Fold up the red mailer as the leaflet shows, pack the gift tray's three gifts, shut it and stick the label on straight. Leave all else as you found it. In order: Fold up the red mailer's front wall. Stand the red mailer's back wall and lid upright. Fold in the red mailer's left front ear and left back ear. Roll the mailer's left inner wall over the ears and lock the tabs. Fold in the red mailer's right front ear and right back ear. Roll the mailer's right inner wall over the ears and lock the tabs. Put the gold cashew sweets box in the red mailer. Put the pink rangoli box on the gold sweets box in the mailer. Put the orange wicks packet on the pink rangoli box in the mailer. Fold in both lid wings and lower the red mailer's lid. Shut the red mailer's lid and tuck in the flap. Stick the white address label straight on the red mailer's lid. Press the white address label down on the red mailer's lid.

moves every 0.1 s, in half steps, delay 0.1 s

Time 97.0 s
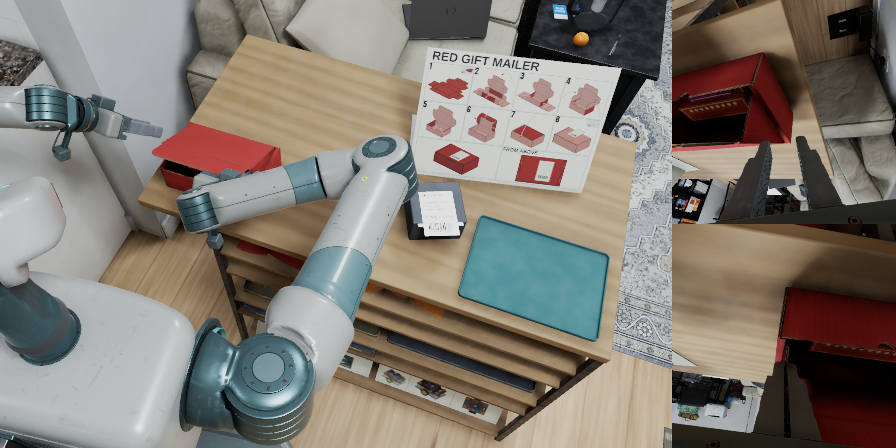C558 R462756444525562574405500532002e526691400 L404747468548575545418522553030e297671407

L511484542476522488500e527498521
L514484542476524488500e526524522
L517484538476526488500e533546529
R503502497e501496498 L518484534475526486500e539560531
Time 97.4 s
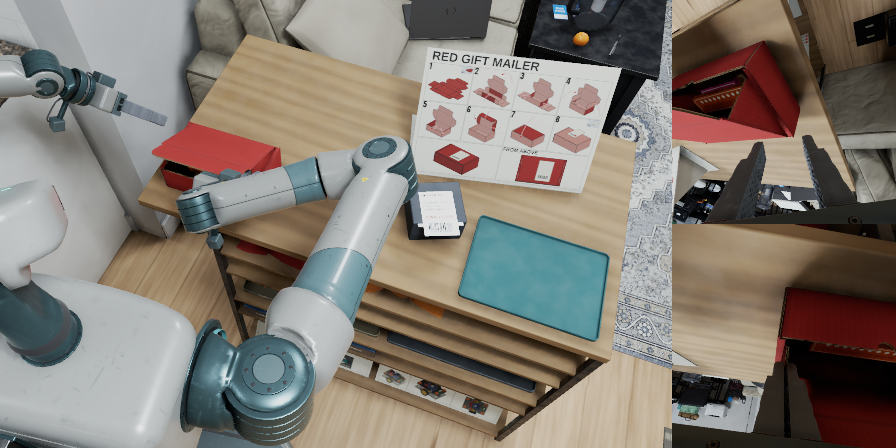C558 R462757444525562574405500532002e526692400 L406745477559577526428536559045e302670410

L532490530475532483515e557570538
L564496524475542481500
L603502510477552475512
L634512489485552474500
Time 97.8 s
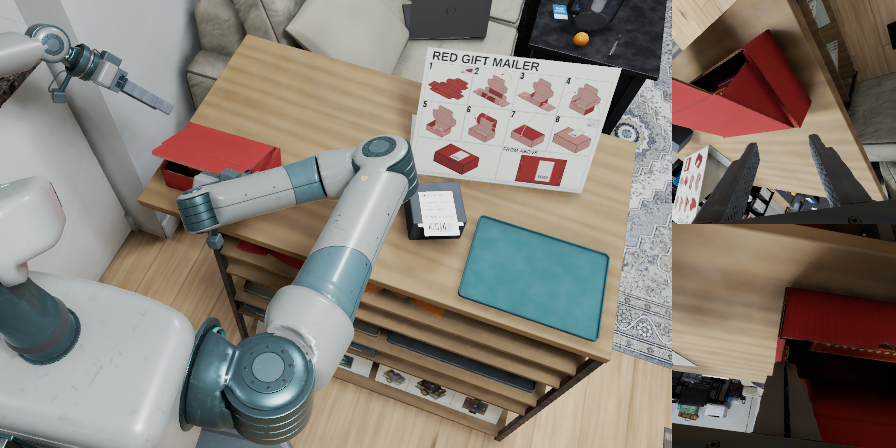C558 R462756444525562574405500532002e526691400 L411744482568573502443550565071e314681418

L648520472494550474508e640576555
L651526464500546476500e642566547
L640532460501542477506e639564535
L615542459500534482500e621562523
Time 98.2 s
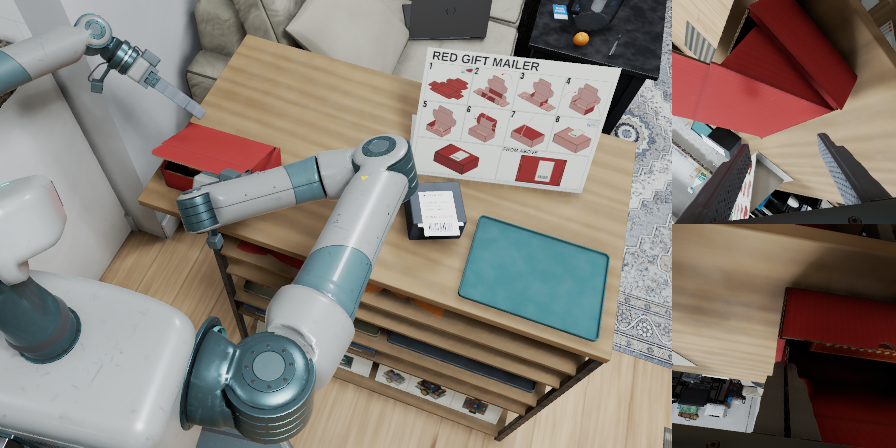C558 R462757444525562574405500532002e526691400 L434748479575563479471560575086e336692427

L581552462501524487504e589556511
L544558467e552550501
L518552476e527536497
L505534485
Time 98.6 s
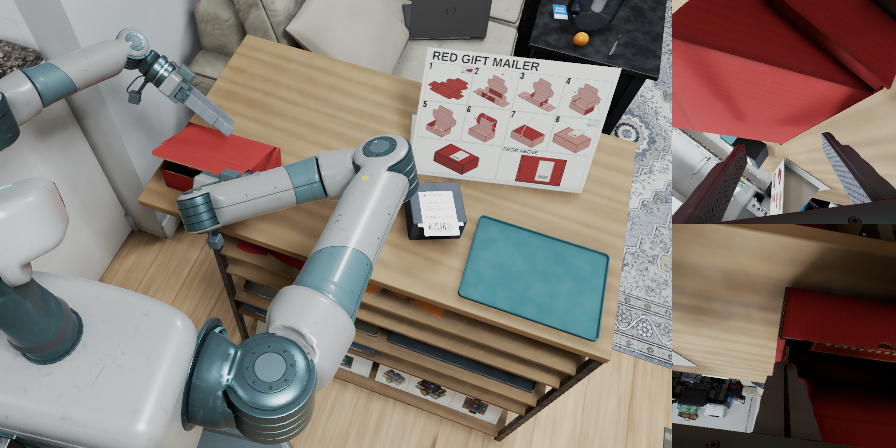C558 R462757444525562574405500532002e526691400 L447755474576557469486561578090e346699428

R503502497497500500518
L501504496
hold
hold
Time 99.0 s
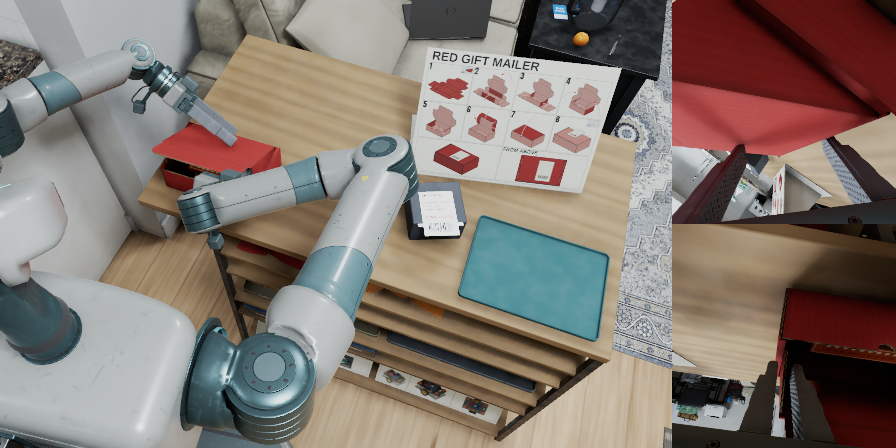C558 R462757444525562574405500532020e526691400 L447759473576557468486561578090e346701427

R496490489
R489470467
R484456449
R484456449
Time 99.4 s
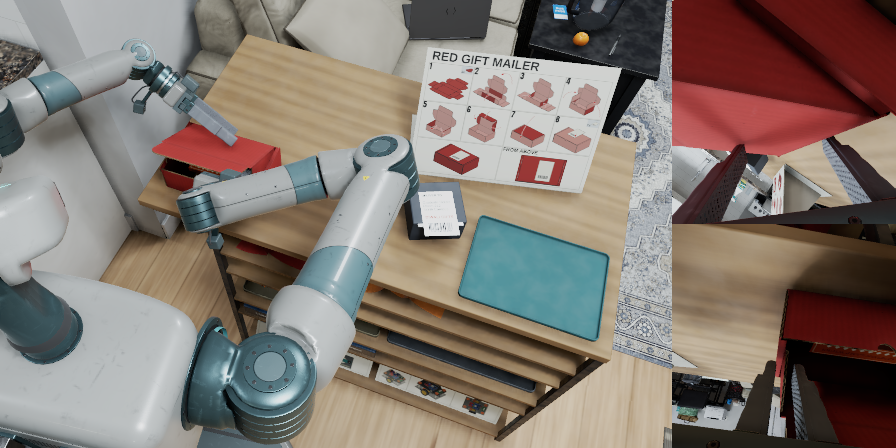C558 R461755442525563574405500532020e526691400 L447759473576557468486561578090e346701427

R498464456e497490503
R536474462e530482489
R558478463489502504500e563470476
R548476460463502513500e581456467
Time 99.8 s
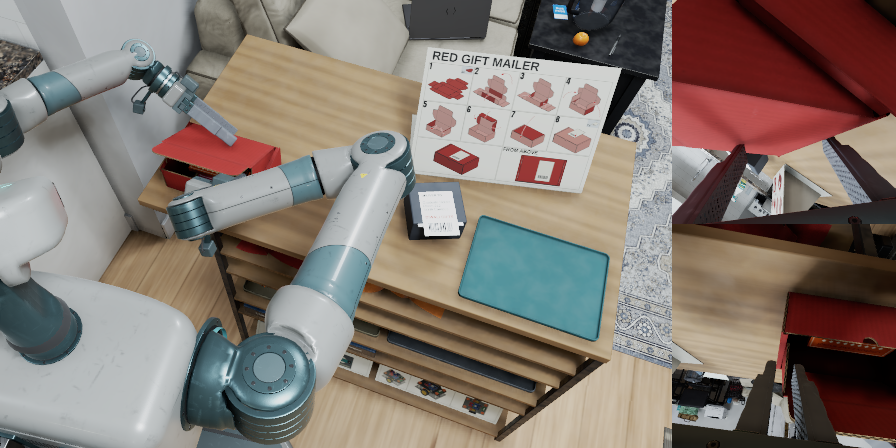C558 R462749435525563574405500532020e529688399 L447759473576557468486562578090e346701427

R518470458435502523492e576442468
R487464451417502529500
R464464447407500534493
R448464444406500535500
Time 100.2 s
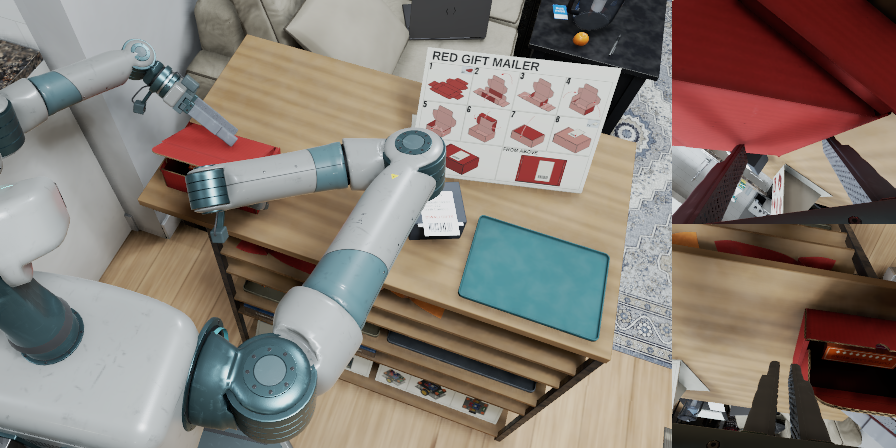C558 R466745428518586548406501533003e539679395 L447759473576557468486561578090e346701427

R434464445405500539495
R417464452408502545500
R399466470416504554500
R377472499430510566500
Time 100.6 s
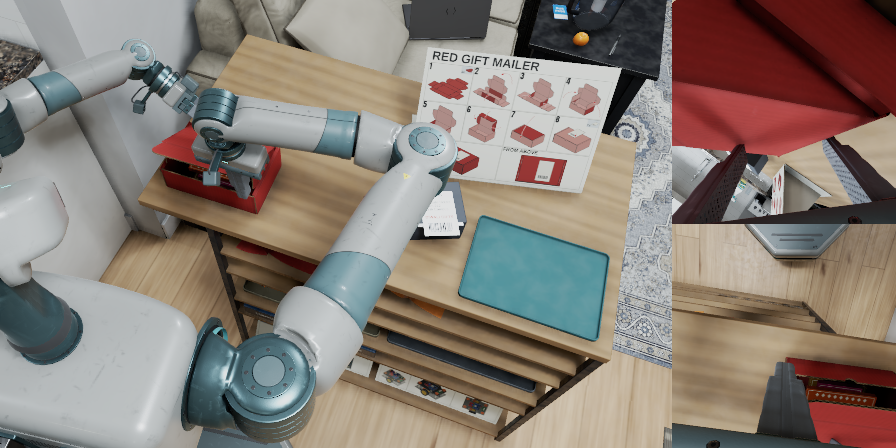C558 R458741421501600505406500533000e538679395 L447759473576557468486561578090e346701427

R359476526442516576500
R350480545451522582500
R366482548460522574500
R410488536475518550500
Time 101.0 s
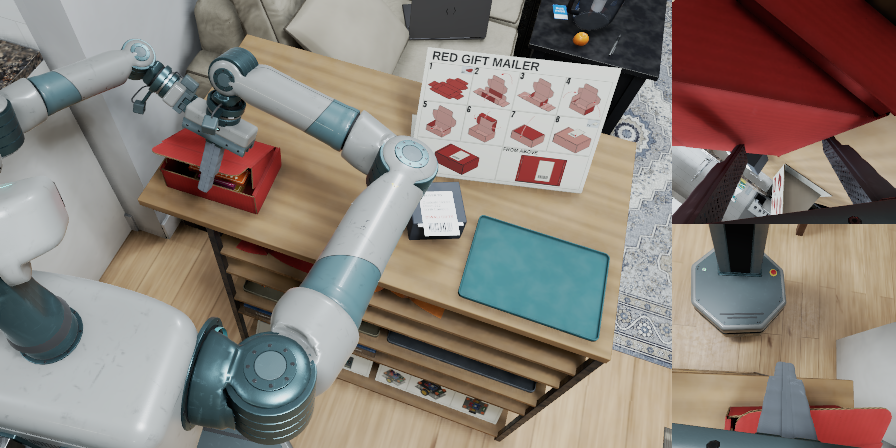C558 R437737423464588470412479543000e531692397 L447759473576557468486561578090e346701427

hold
R483496504
hold
hold
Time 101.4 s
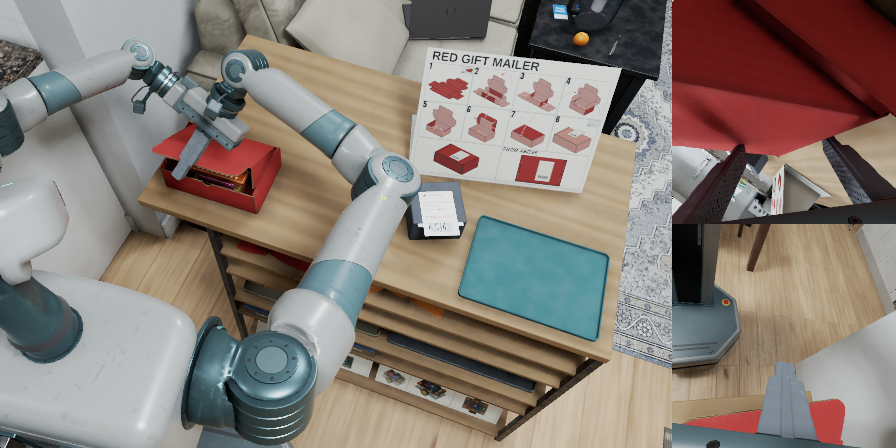C558 R425736428444574464422466552000e527701397 L447759473576557468486561578090e346701427

R506508505502500501500
R511520509502498501500e497504500
R510542506503498500500
R506560500504498498500
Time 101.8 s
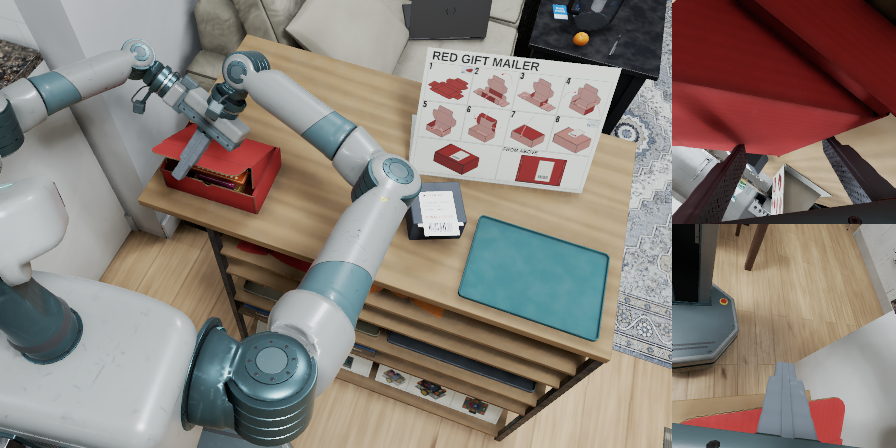C558 R426737429443574465422465552000e527701397 L447759473576557468486561578090e346701427

R503572497512500495500
R503576500522500493500
R508576515535500488500 L500498494
R515574532544500485500
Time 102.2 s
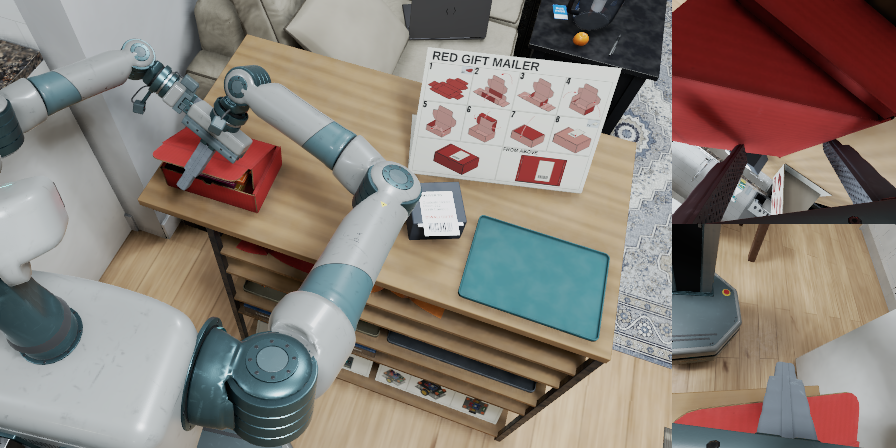C558 R426747428445577468421464550000e528705395 L447759473576557469486561578091e346701427

R522562548553500482500 L501496487
R530548557555502482500 L499496483
R531530562554502483500 L500496479496502502507
R531514559548502484500 L499504480500502503500
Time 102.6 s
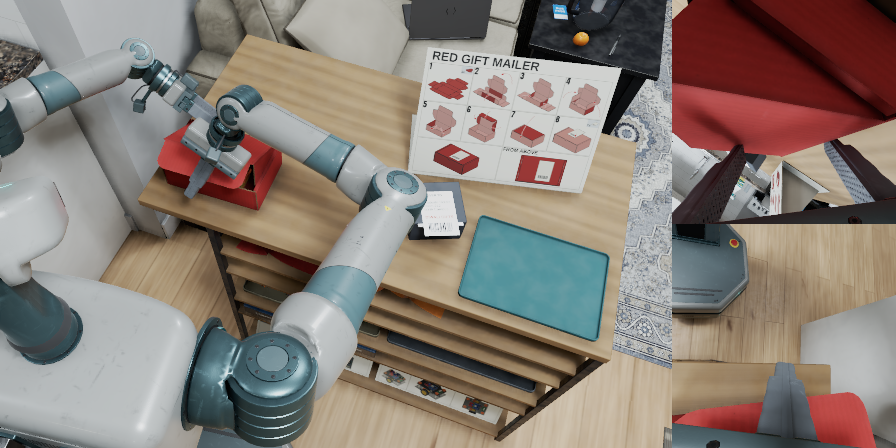C558 R428759434453588492417459538000e532706393 L447758474577556469486562577092e345701427

R528504550540500487500e513480501 L497508482
R521498542529500491500 L499510486
R515494529518500494500
hold
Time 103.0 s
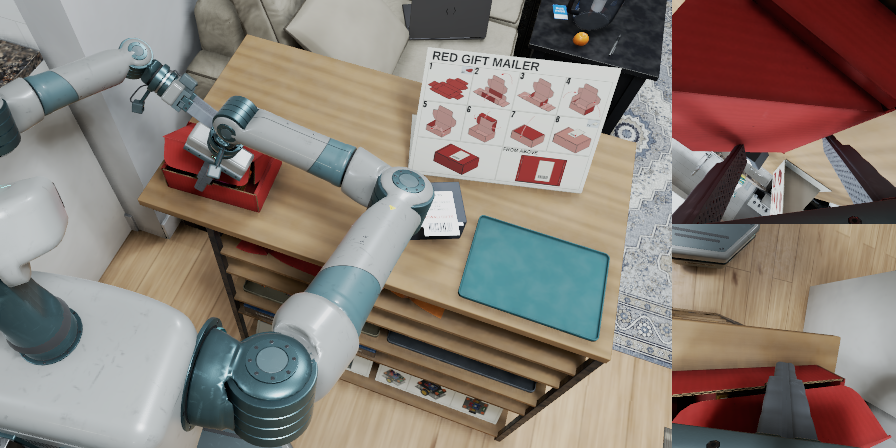C558 R432761441459591511414458530000e534704393 L447757472577556469486562577091e344701427

hold
hold
hold
R508492507506498500500 L499512492503500503500
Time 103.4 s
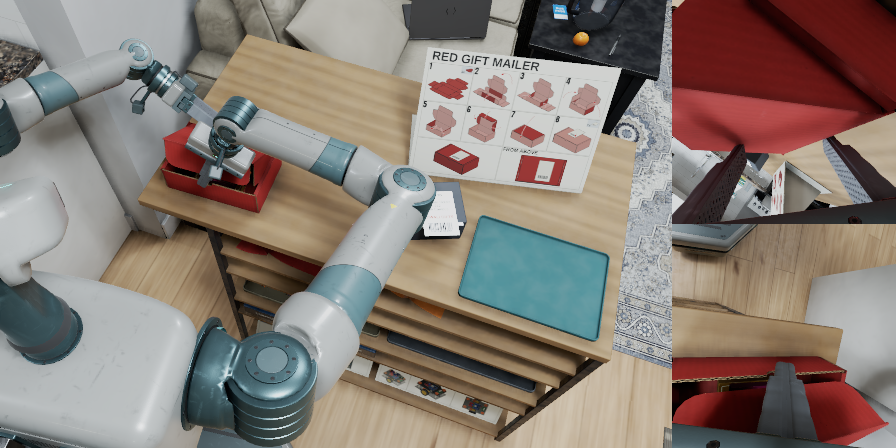C558 R432761442460591512414458529000e534703393 L447758472577556469486562577091e344701427

R512492510510496498500 L499518492503498503500
R512492510511496496500 L499526492
R507492504 L500530494
R501492490507500498500 L500530494502500501500
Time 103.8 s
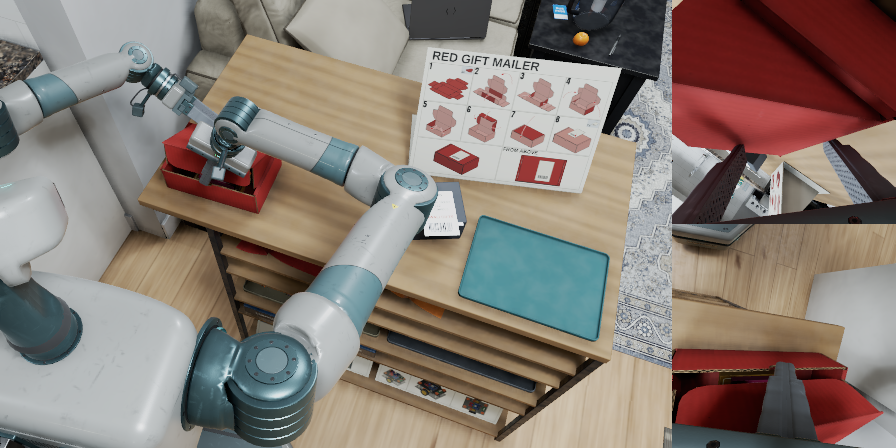C558 R433760443461591515413458525000e535703393 L447760472577557471484561577091e344702426

R498490475503502500500 L500528494
R510474455497502500500 L500528494
R525456440492500503500 L500528494
R548442438492500503500 L501526496
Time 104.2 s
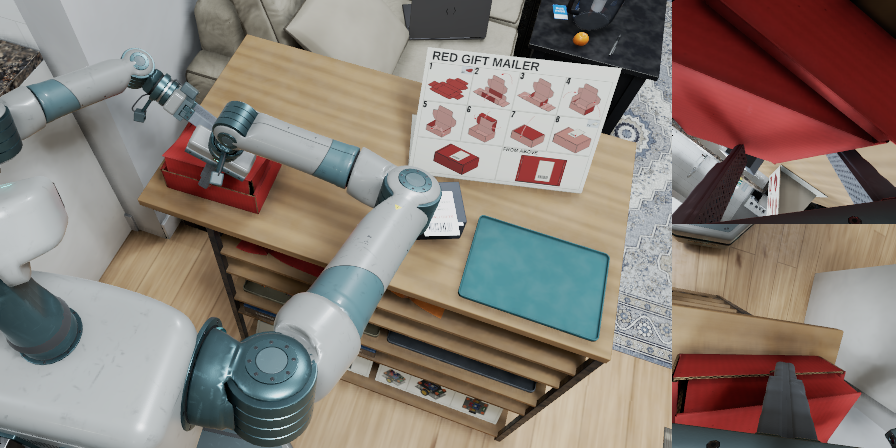C558 R435757438461591515413458526000e538702391 L447764472577556471485561577092e345705426

R567438444 L501526496
R580442453 L501524496
R581448464 L501522496
R559466475e552472468 L501518496
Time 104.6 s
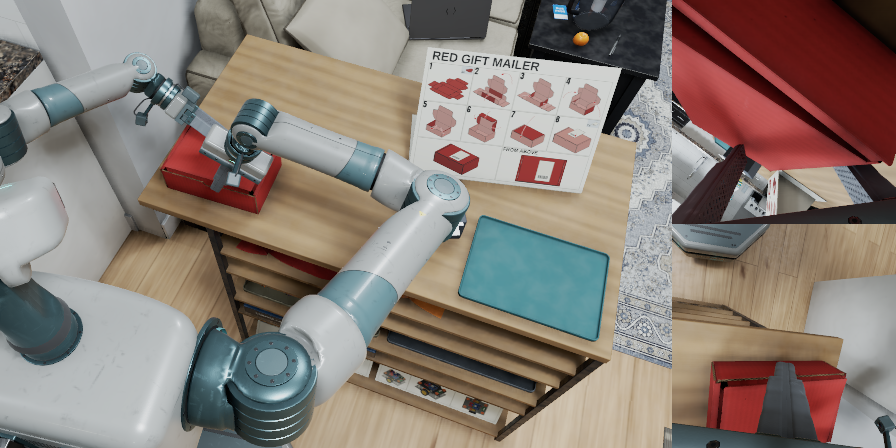C558 R444749431459590514414457527000e546698387 L447767472577556470485561577091e346706426

R533480486e523482486
hold
hold
hold
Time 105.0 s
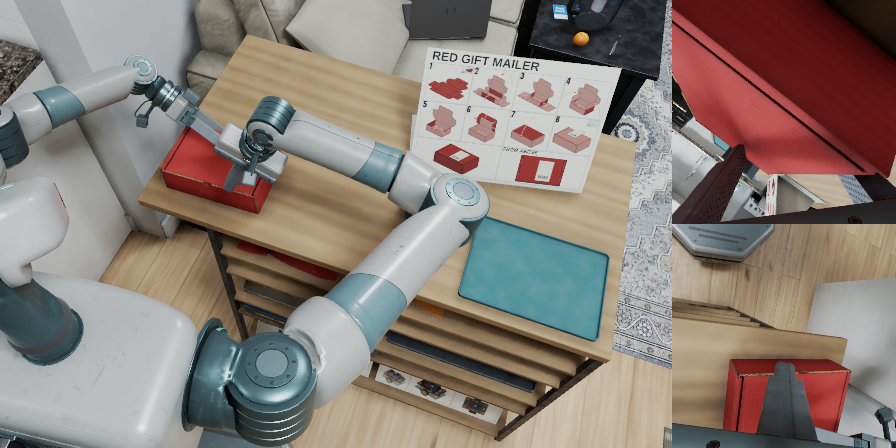C558 R450746429459590513414457527000e553695383 L447768472577556470485562577092e346707425

L501506496502500501497
L500492497502500501508
L503466500e501474508
L503436503
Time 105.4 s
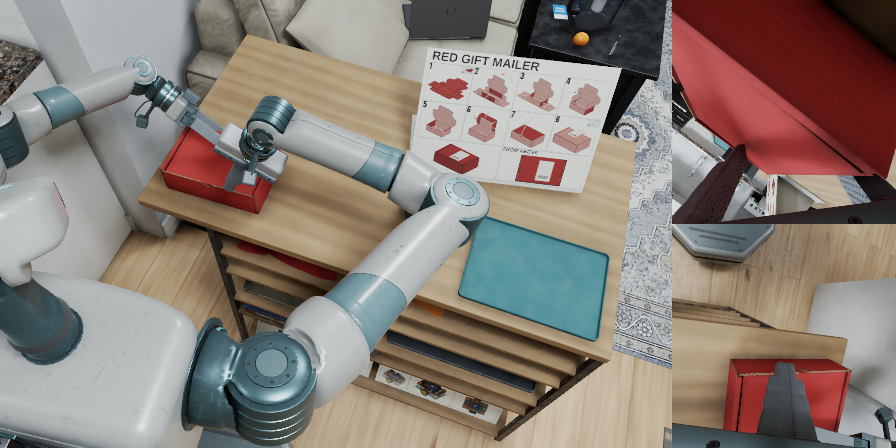C558 R450746429459590513414457527000e553695383 L447768472577556470485562577090e346708425

L503408505
L500396503
L500388503
L500400500e494448510
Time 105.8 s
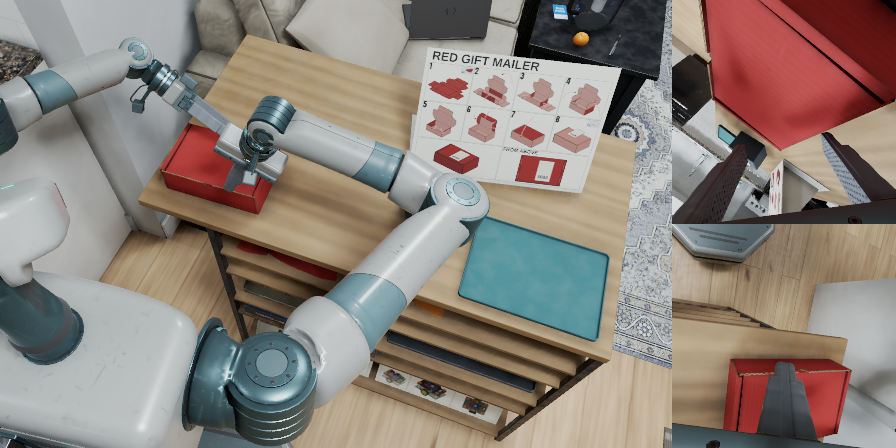C558 R450746429459590513414457527000e553695383 L448752473577557471484561578090e342698427

L501432498
L500464497
hold
hold
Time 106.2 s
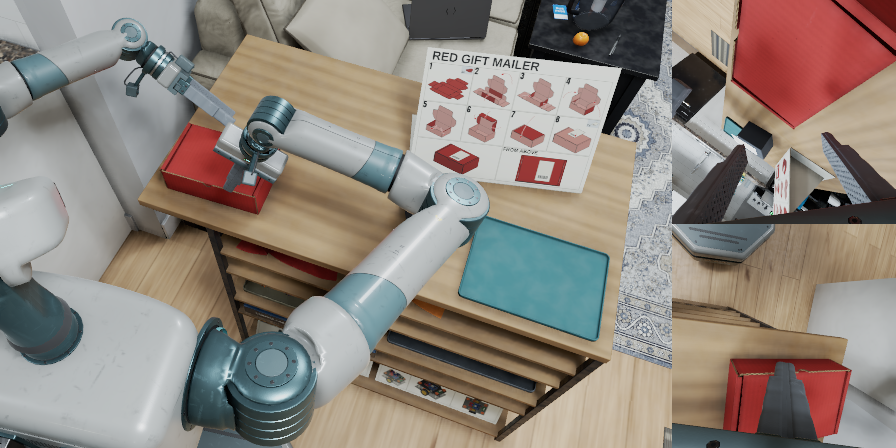C558 R450746429459590513414457527000e553695383 L448744473577557471484561578090e341693428

R500498497
B500500499
B494502491
B484506474
B474511456
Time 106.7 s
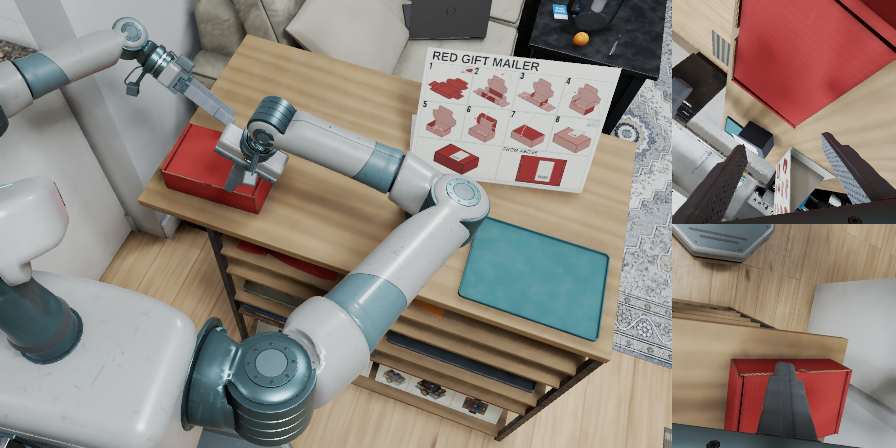C558 R452746428460591513414458529000e554695376 L450745472576557469486561578090e344693428

L501492487502500501500 B467514445
B464515441
B467513445
B475510457
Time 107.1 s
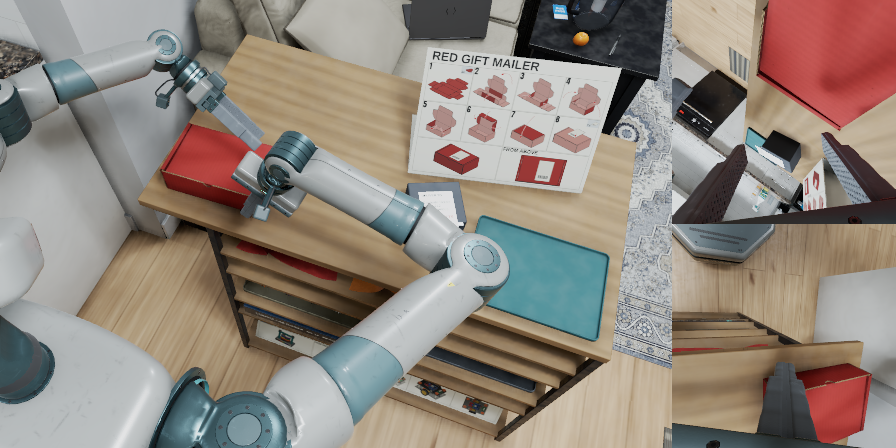C558 R464745408462590520420457542000e556695340 L469743452570557458498561579090e358693427

B486506475
hold
hold
hold
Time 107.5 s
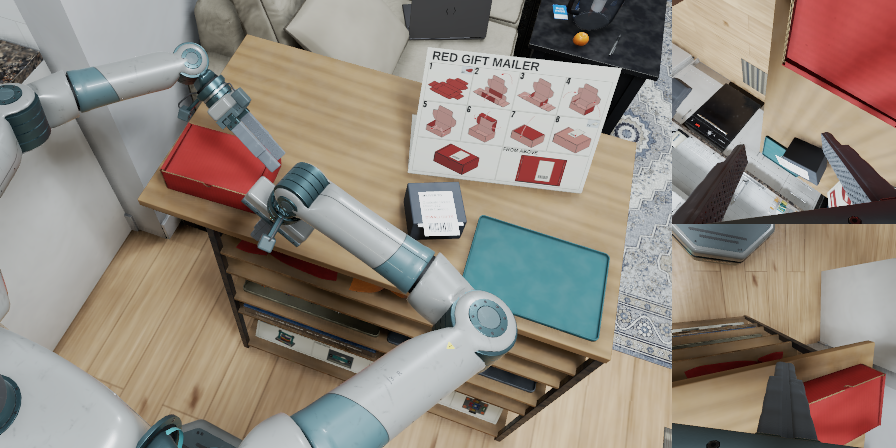C558 R467745401464590523423457547000e556695331 L476744444567557453503561579090e362693426

hold
hold
L497494495
hold
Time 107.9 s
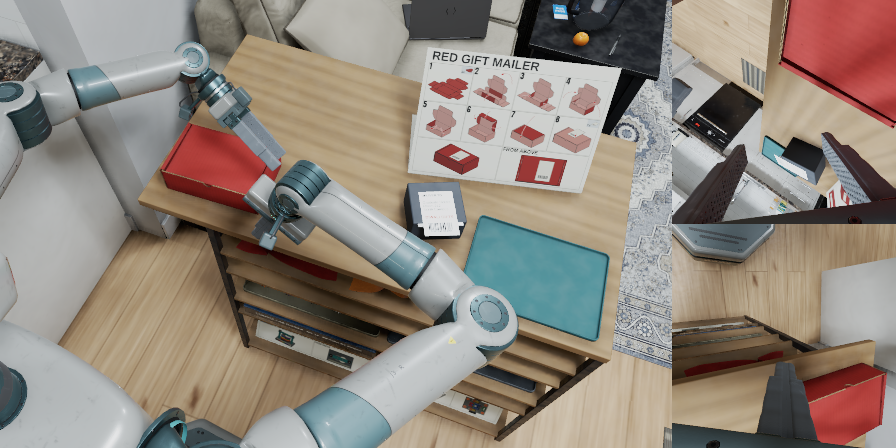C558 R467745401464590522423457547000e556695331 L476744445567557453503561579090e361693427

hold
hold
hold
hold
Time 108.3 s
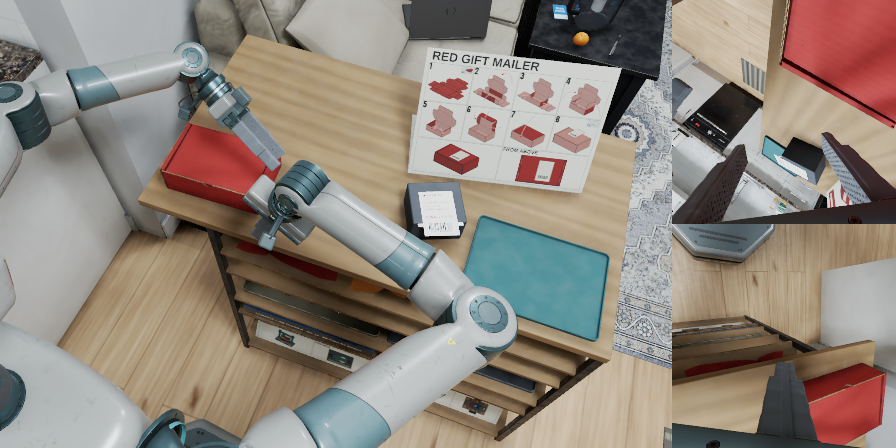C558 R467746401464590522423457547000e556695331 L476744445567557453503561579090e361693427

R524496494510482482500 L485496511503484515500
R548494491520462465510 L474496527504470532496
R566490488529446448507 L462492538505458544500
R574488488533440444500 L456492541505454549493
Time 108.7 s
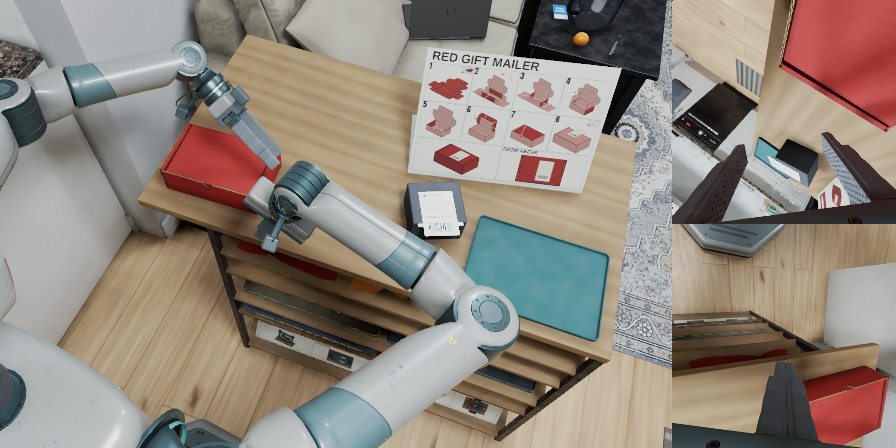C558 R470745401469592524416461539010e557693331 L474744446566562458494560579086e359690427

R577486487533440441506 L454492544505452549500e495402506
R580486487533440441511 L454492544506452551492e510402504
R583486490533440441500 L451490545506452551500e523402501
R587488488531440442505 L449490543505452552493
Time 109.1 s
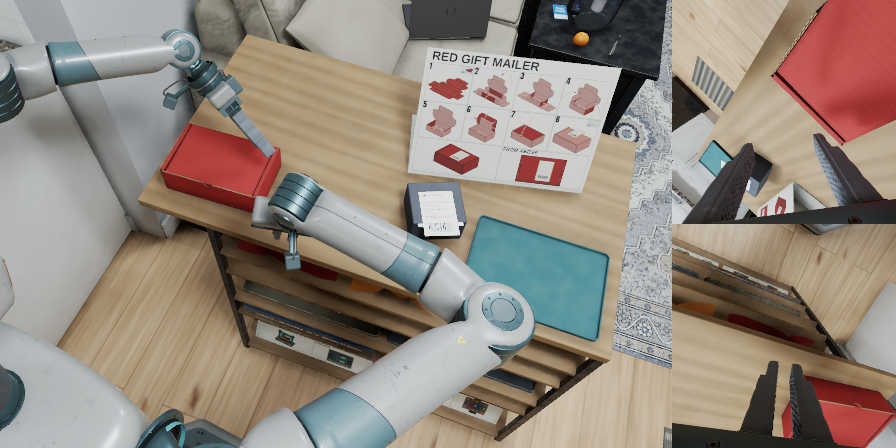C558 R484743399491593536400491498015e561684327 L466743455553581477454550573071e357671428

R593486488531440442500 L448490542505450552500
R600488486533440441504 L449488541505450552493
R611490485533438441500e552484394 L446488541507450553500
R621492483533438441504e553490371 L446486541507452553493
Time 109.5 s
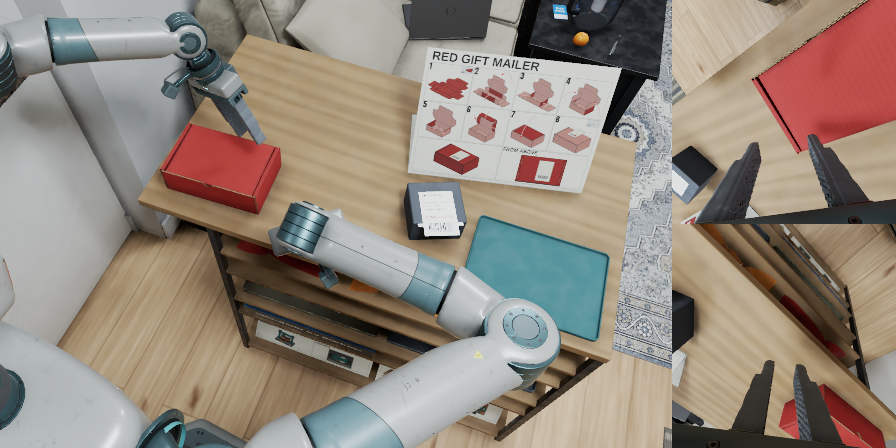C558 R497742398504587549407521470024e566681319 L459742461535593490427534560057e362660428

R633494481531440442500e556494344 L446486541507452553500
R643496476533440444500e547496324 L447484536505454549493
R650498474532442445500 L462488525505466536500
R653498473532444445500 L478490513504482520497
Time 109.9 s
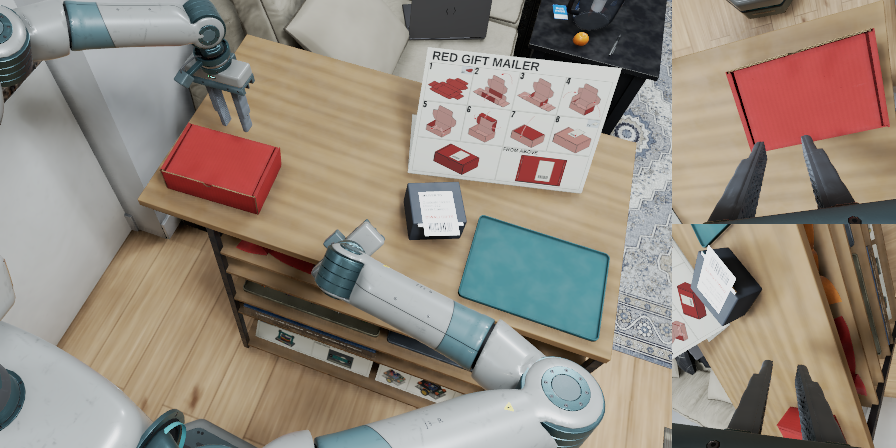C558 R518741396510574567433554449028e575680296 L451741467509600498408509538043e373652426

R654498472530446447500
R652500471530446447503
R652502471529446448500
R644502471529448451500
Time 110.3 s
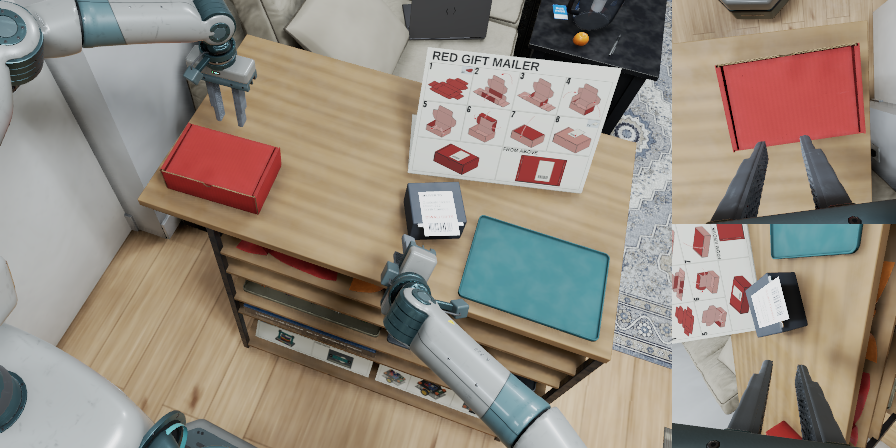C558 R543742392506559581470578445031e578679266 L448740469500600500405500530040e377650425

R605500477520464465500
R557498486513480479500
hold
hold
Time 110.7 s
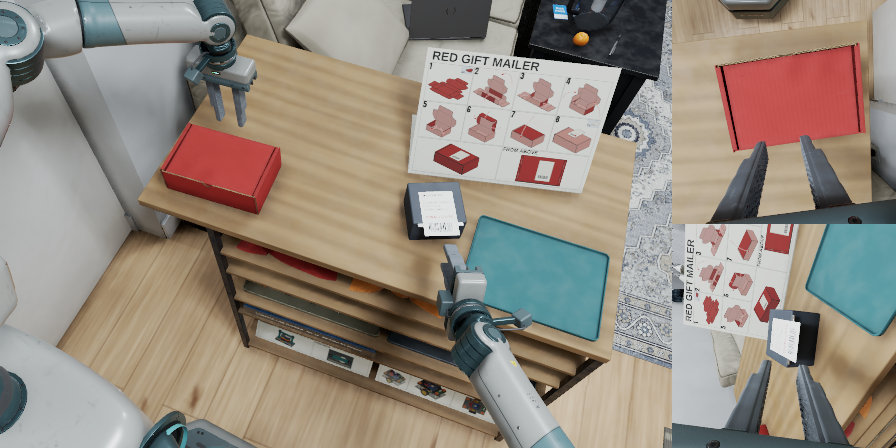C558 R562742388498547588500588453031e577679251 L448740469500600500405500531040e377650425

hold
R497498497500500500500
R497498497
hold
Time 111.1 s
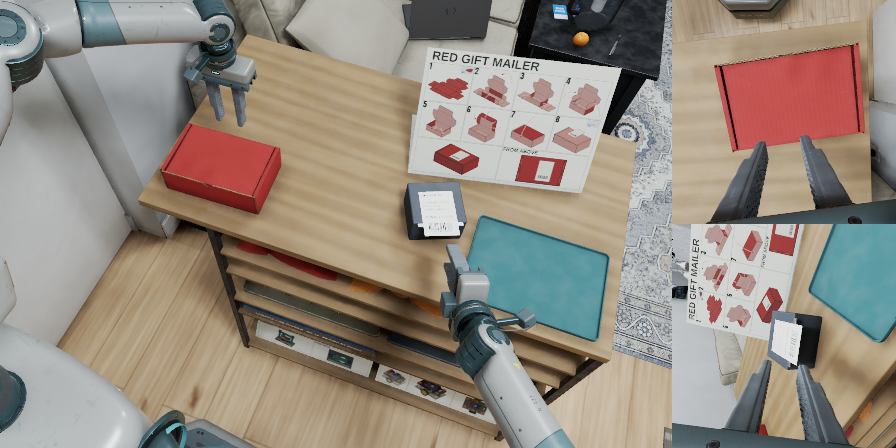C558 R563742388498547588501588453031e577679250 L448740469500600500405500531040e377650425

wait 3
L496498499
R496496502 L493500499
hold
hold
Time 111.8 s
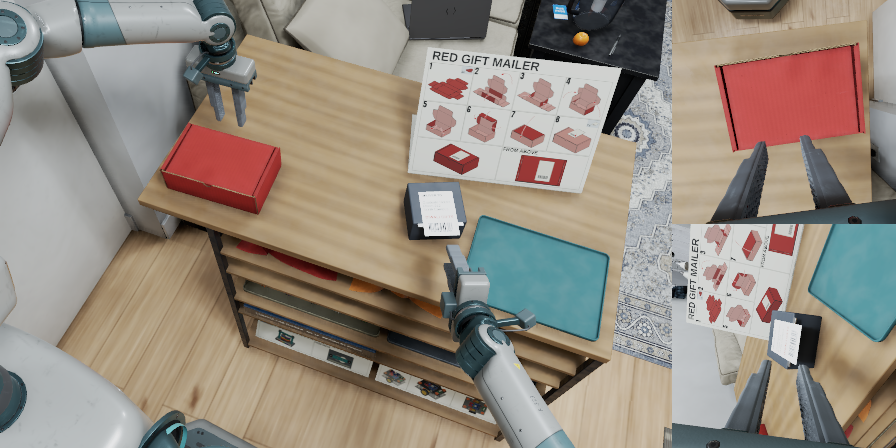C558 R563742388498547588501588453031e577679250 L448740469500600500405500531040e377650425

hold
hold
R498510511506500500500e501516520
R499524526513498501500e502536525
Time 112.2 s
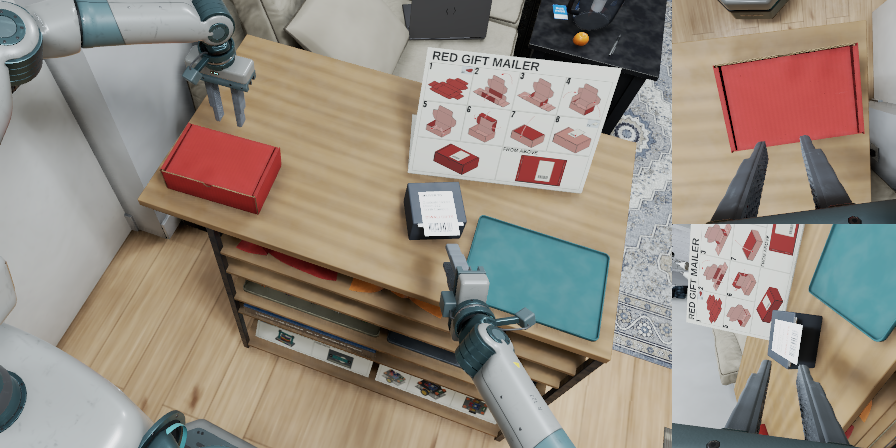C558 R562742389498547588501588453031e577679251 L448740469500600500405500531040e377650425

R501536535516498500500e499558531 L497498500
R501542538517496502500e496572529
R501542538518498500500e492584525
R501540535518498500500e487590521
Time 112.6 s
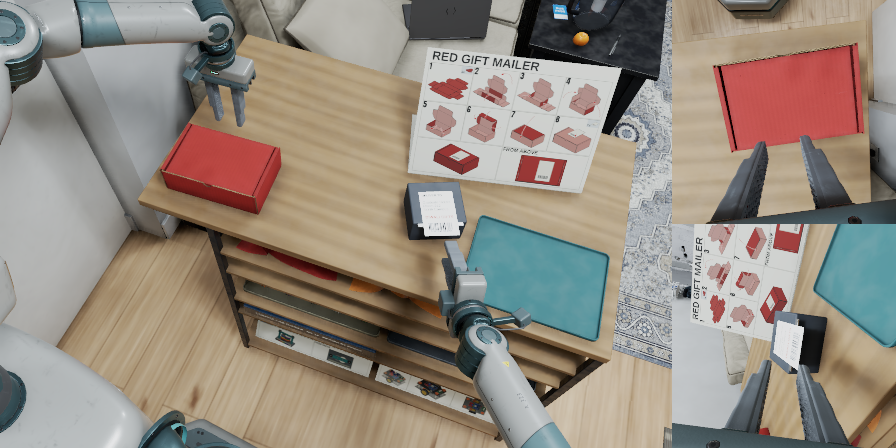C558 R563747394497541591501591459031e577685254 L448740469500600500405500531040e377650425

R500538534518498500500e480602517
R500538537518498500500e473612513
R502540541518498500500e461632514
R502546552520498501500
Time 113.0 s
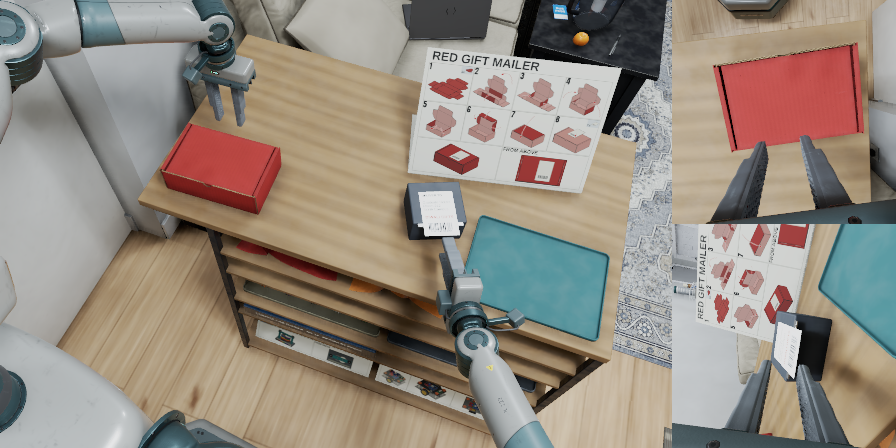C558 R563753400495531595501595469031e574700257 L448740469500600500405500531040e377650425

R504546559518498500500
R504534559
R502518552508502499495
R498504538
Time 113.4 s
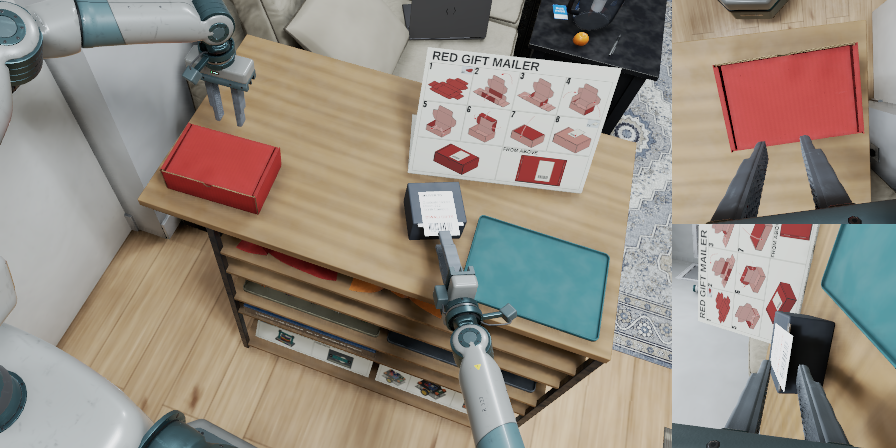C558 R564761410493522597501598478028e565725263 L448740469500600500405500531040e377650425

R496500523501502498496
R498496511
R498498506500500500500
hold
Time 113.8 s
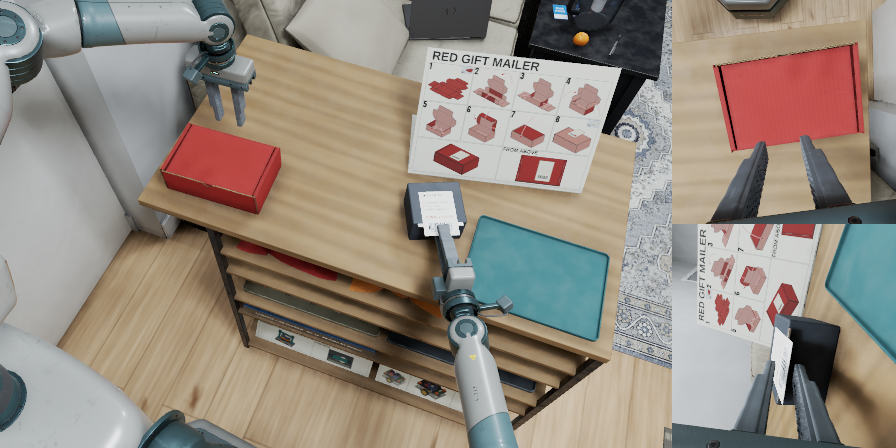C558 R564762414494521598502598479022e564726266 L448740469500600500405500531040e377650425

hold
hold
R497496497500500500478
hold
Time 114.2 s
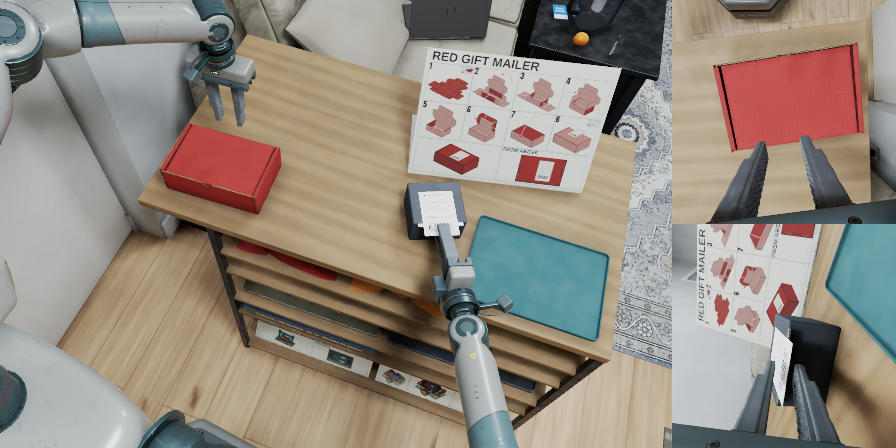C558 R564762415494521598501598480022e564727266 L448740469500600500405500531040e377650425

hold
hold
hold
hold
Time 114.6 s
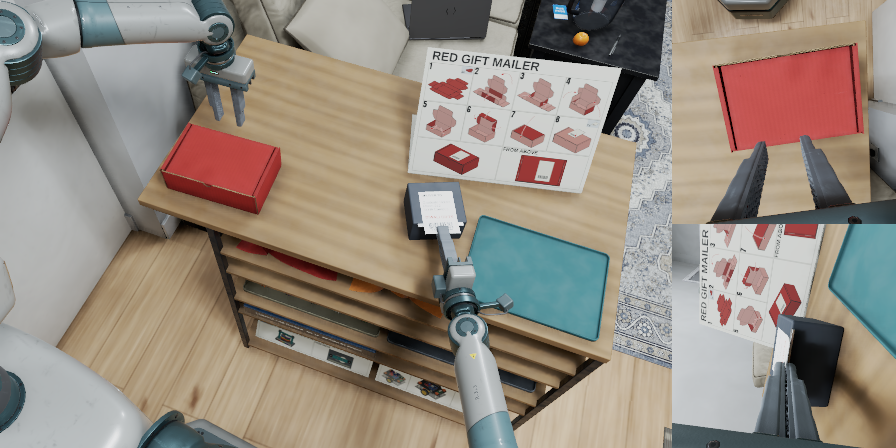C558 R564761415494520598501598480000e564727266 L447740469500600500405500531040e377650425

R497482497
R497458492
R498428475
R495410454
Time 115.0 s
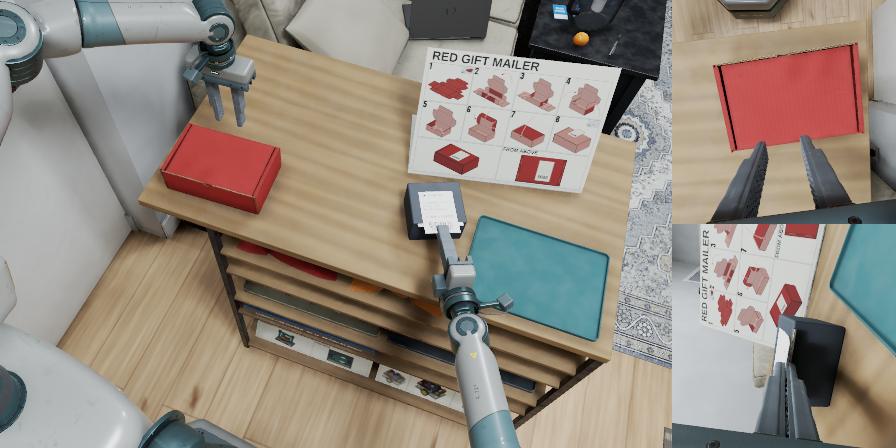C558 R564758415494520598501598480000e567721265 L448740470500600500405500531040e377650425

R472408444500502500500e546380466
R440418448500504500500e539386476
R400444466500508500500e527418505
R370472488499510502500e514464536
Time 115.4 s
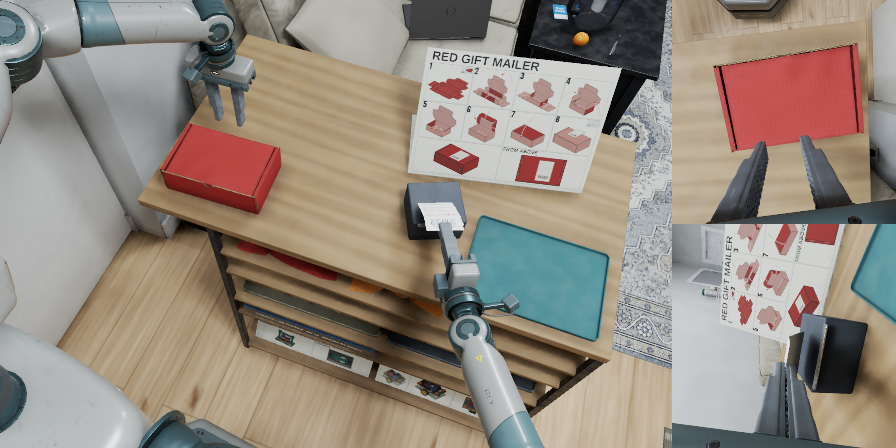C558 R560745407495520598501598480000e573706260 L448740469500600500405500531040e377650425

R350494502497510500500e502506562
R342502508498510499500e493532581
R340504510498510499500e484550595
R339502514500512500500e474564610
